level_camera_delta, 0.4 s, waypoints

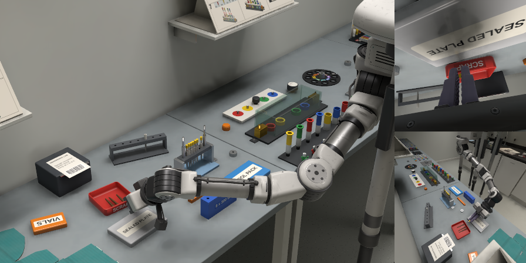R -177 997 1296, -46 70 55, -77 0 -64, 6. Base. Camera 1038, 0 51 86, 100 0 0

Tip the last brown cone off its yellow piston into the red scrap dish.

R505498493500500500494
